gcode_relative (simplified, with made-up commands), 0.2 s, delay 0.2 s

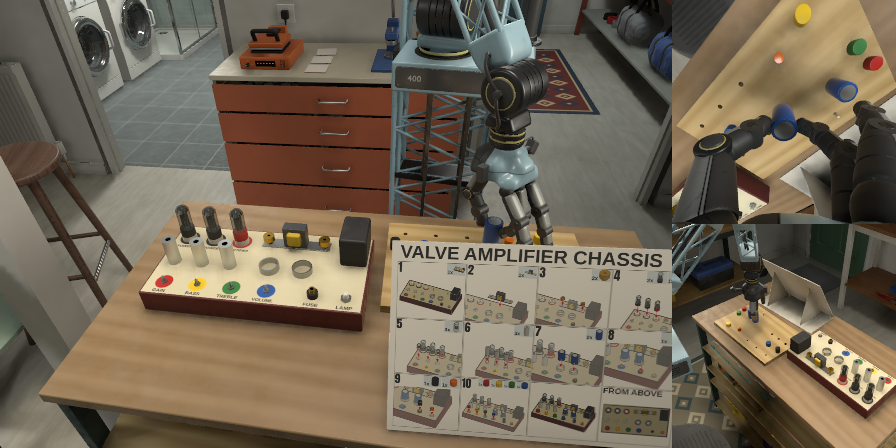R 568 193 127, 3 4 -100, 58 82 5, 28, tips 0 -27 175, 30 99 175, 0 24 177, -30 97 175. Base. Camera 1363 160 708, -74 -29 -61, -33 94 -5

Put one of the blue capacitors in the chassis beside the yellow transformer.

G91 G1 X22.4 Y-46.0 Z12.5 A0.5 B0.1 C0.1 S13.5
